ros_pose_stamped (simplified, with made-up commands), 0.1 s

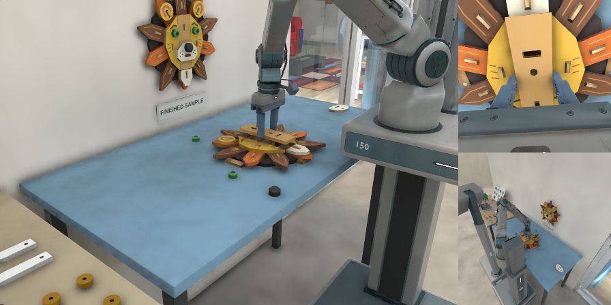R 151 -371 883, 0 -2 -100, 100 -2 0, 54. Base. Camera 1110 276 1302, -71 -59 -39, -64 77 -1
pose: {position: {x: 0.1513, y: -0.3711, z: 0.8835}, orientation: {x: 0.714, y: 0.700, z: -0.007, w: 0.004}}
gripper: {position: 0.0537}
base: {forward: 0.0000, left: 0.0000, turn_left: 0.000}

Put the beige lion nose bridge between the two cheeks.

pose: {position: {x: 0.1513, y: -0.3712, z: 0.8734}, orientation: {x: 0.714, y: 0.700, z: -0.007, w: 0.004}}
gripper: {position: 0.0438}
base: {forward: 0.0001, left: 0.0000, turn_left: 0.000}
